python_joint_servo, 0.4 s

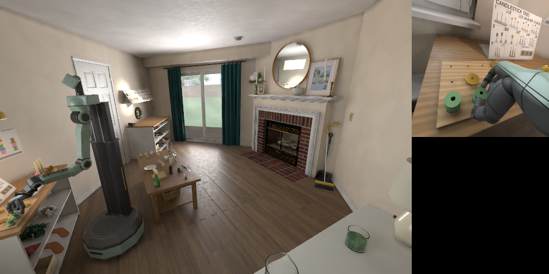R joints 14 5 93 -34 -74 87, 576 -222 37, 33 -1 -94, -2 -100 0, 16, tips 23 31 128, 23 80 130, 8 52 87, -13 48 77. Torso joints 685. Base. Camera 1353 1292 853, -94 -16 -29, -15 99 -4
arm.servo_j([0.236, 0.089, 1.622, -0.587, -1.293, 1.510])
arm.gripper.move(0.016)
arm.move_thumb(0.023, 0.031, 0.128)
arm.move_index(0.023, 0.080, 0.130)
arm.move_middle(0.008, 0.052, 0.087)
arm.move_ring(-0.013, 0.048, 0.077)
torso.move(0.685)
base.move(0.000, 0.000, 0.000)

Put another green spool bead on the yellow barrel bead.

arm.servo_j([0.236, 0.090, 1.647, -0.583, -1.314, 1.496])
arm.gripper.move(0.000)
arm.move_thumb(0.023, 0.039, 0.126)
arm.move_index(0.024, 0.072, 0.127)
arm.move_middle(0.008, 0.052, 0.081)
arm.move_ring(-0.013, 0.049, 0.072)
